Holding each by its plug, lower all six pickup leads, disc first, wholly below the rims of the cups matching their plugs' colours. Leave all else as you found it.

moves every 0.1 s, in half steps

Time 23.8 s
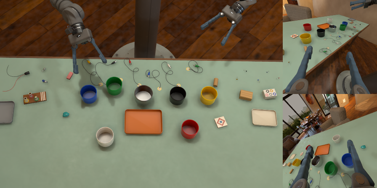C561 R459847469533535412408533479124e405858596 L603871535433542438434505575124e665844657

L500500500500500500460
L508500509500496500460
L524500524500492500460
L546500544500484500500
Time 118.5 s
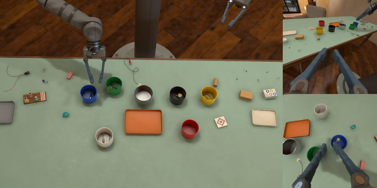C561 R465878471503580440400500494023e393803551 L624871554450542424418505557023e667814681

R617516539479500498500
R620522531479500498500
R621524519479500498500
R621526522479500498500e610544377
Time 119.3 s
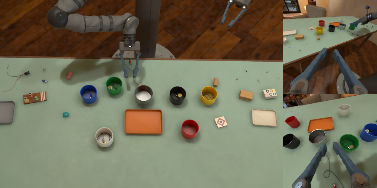C561 R504887484504562421400500494023e426819514 L624871554450542424418505557023e667814681

R545530575485500498500
R520526563489500500500e550570495
R507522546492500500500
R499514525
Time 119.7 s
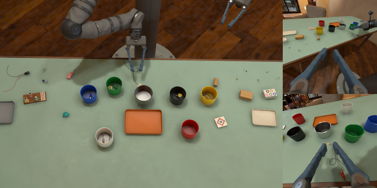C561 R510891495505555417400500494023e436832512 L624871554450542424418505557023e667814681

hold
hold
hold
R485508511
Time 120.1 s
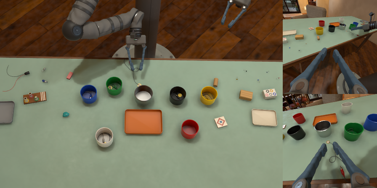C561 R510892497505554416400500494023e437834513 L624871554450542424418505557023e667814681

R472516526
R458528546
R456534562
R466534567e489544529
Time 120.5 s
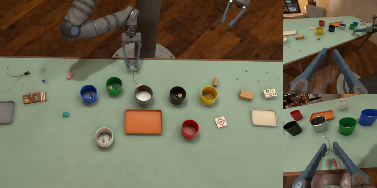C561 R503897505505555416400500494023e433837516 L624871554450542424418505557023e667814681

R479532560
R491526546
R497524535500502500500
R498518524
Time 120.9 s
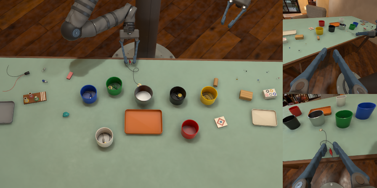C561 R502902513504555416400500495023e433844520 L624871554450542424418505557023e667814681

R501514516
hold
R500504506
hold
hold
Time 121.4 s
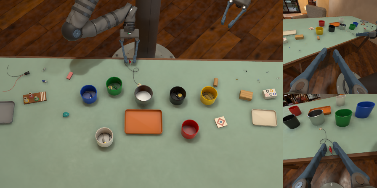C561 R502902514504554416400500495023e433847522 L624871554450542424418505557023e667814681

R498504504503500500485
hold
hold
hold
R501504501
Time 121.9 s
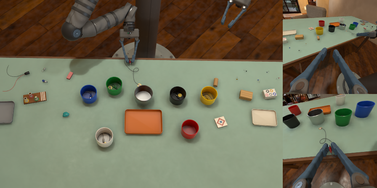C561 R501903514504554416400500495009e433847522 L624871554450542424418505557023e667814681

hold
R501504501500500500497
hold
hold
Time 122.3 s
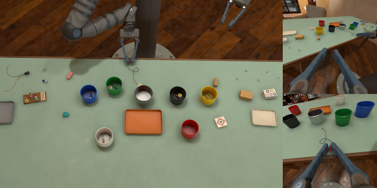C561 R501903514504554416400500495009e433847522 L624871554450542424418505557023e667814681

hold
R515494486
R533482467
R559462432e539466456
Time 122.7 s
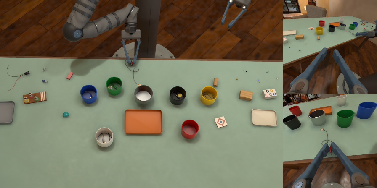C561 R505901511504554416400500495008e434847521 L624871554450542424418505557023e667814681

R573446408e548446443
R571432400501498499500
R555426406
R536420418501496499500
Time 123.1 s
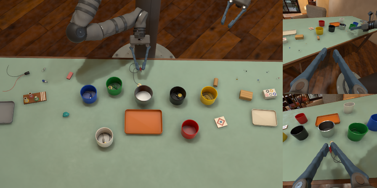C561 R516890495505555417400500495008e441837512 L624871554450542424418505557023e667814681

R527420426
R521422434501496501500
R515422440
R509422445501496499500e481434491
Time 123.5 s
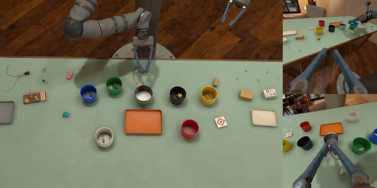C561 R519876483506556417400500493008e439825508 L624871554450542424418505557023e667814681

R506422451501496499500
R503420456
R503420462
R501422466500498500500
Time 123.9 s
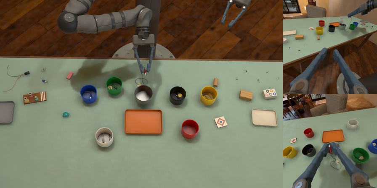C561 R520862475508556418400500491008e435814508 L624871554450542424418505557023e667814681

R500422470500496500500
R498422474
R497422479
R495422483501498501500
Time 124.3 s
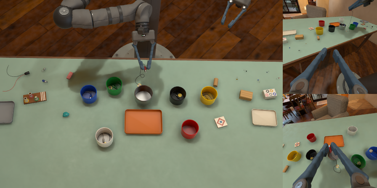C561 R519849471509556418401500489008e432807509 L624871554450542424418505557023e667814681

R493422487503498500500
R492422491
R490422495500498500500
R490424498500496500500
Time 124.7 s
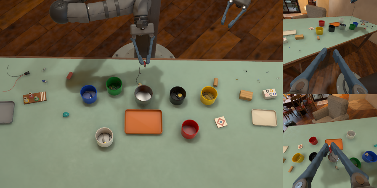C561 R518835470510557419401500488008e429801510 L624871554450542424418505557023e667814681

R490422501
R497422497e493458507
R503422492501498501500
R513422485
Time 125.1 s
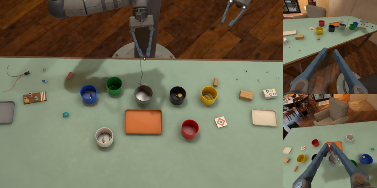C561 R518821469511558419401500486008e428794512 L624871554450542424418505557023e667814681

R518424481503498500500
R522434477
R528448471500496500500
R534468466
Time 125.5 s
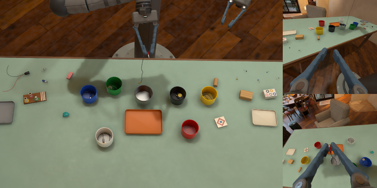C561 R522811465513559420401500485008e431789510 L624871554450542424418505557023e667814681

R538486462500496500500
R544496457
R549500453500498500500
R552500450500498500500
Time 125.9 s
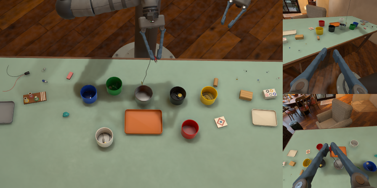C561 R529810457513559420401500483008e438789506 L624871554450542424418505557023e667814681

R553500448500496500500
R552500450
R552500450500496500500
R552500450
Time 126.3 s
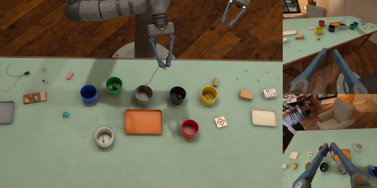C561 R538809448514560421402500482008e447790503 L624871554450542424418505557023e667814681

R552500450500496500500
R553502448
R553500448501496499500
R553500448
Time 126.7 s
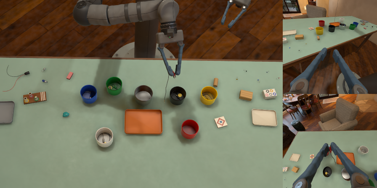C561 R548810439516561422402500480008e456791500 L624871554450542424418505557023e667814681

R552500450
R552500450499496499500
R552500450
R552498450500496500500
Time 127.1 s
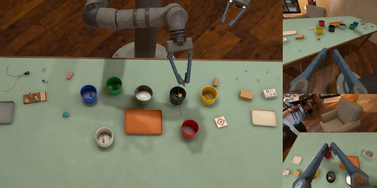C561 R557810430517561423402500478008e465792498 L624871554450542424418505557023e667814681

R552500450
R552498450500496500500
R552500450
R549500453
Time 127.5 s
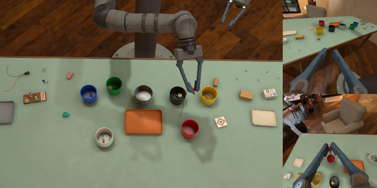C561 R565810421518562423403500477008e476792497 L624871554450542424418505557023e667814681

R544500457
R538500462499498499500
R534500466
R528500471
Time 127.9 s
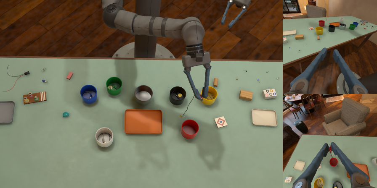C561 R572810414519562424403500476008e486792498 L624871554450542424418505557023e667814681

R525500477
R519498482
R513498488
R507498493
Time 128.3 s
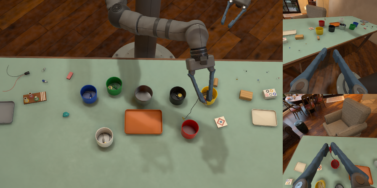C561 R575810411519561423403500476008e491792498 L624871554450542424418505557023e667814681

hold
hold
hold
hold
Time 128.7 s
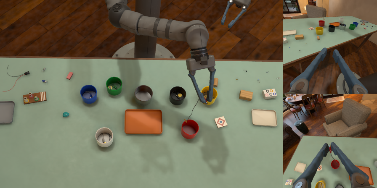C561 R576810411519561423403500476008e492792499 L624871554450542424418505557023e667814681

hold
hold
hold
hold
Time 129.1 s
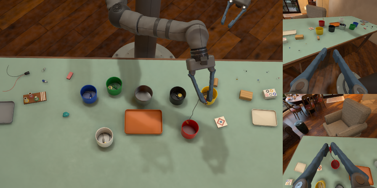C561 R575810411519561423403500476008e492792499 L624871554450542424418505557023e667814681

hold
hold
R505516493497500500500
R511534485494500500500
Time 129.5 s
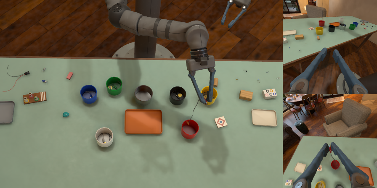C561 R576811410519561423403500476008e492792499 L624871554450542424418505557023e667814681

R519552474
R524556464
R519546455
R504534448
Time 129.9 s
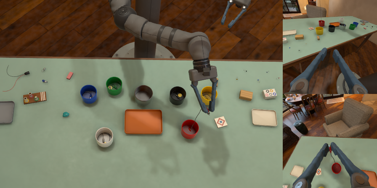C561 R579820404519560422403500476008e497796499 L624871554450542424418505557023e667814681

R484524453
R465524462e482508495
R450526478e449510489
R439528493
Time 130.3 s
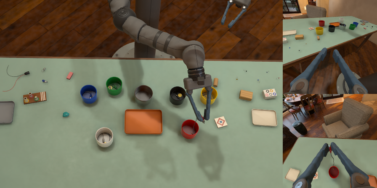C561 R573824398519559422403500476008e496798499 L624871554450542424418505557023e667814681

R437530514
R441534533
R452538555
R465544568
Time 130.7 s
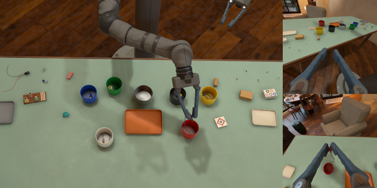C561 R563830404519559422403500476008e481802497 L624871554450542424418505557023e667814681

R487546577500500500500
R506550581
R531550578
R548548570
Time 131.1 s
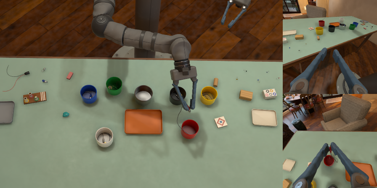C561 R565839417520559421403500476008e473806497 L624871554450542424418505557023e667815681

R571542554
R588536533
R596534504
R596532477
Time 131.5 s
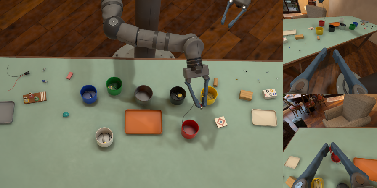C561 R580845422519559422403500476008e485810497 L624871554450542424418505557023e667814681

R582530447
R565530426
R535530408
R507530398
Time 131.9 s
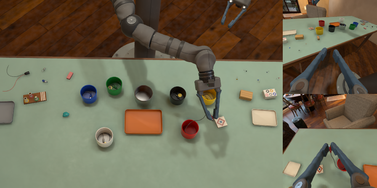C561 R590851409519560422403500476008e504811501 L624871554450542424418505557023e667814681

R472530398
R443532406
R411534427
R389536453500498500500e402514470
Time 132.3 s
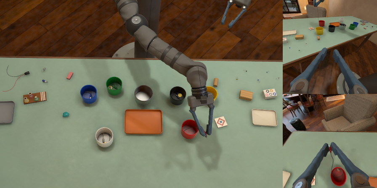C561 R580857394519560422403500476008e509812503 L624871554450542424418505557023e667814681

R377536493
R381534536
R412528584503500500500
R447518614
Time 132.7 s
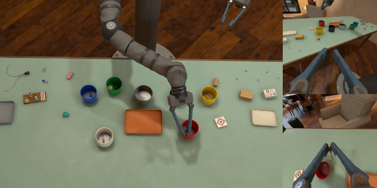C561 R561862402519560422403500476008e482816498 L624871554450542424418505557023e667814681

R502508623503500500500
R545504611504500502500
R585502577
R604500540
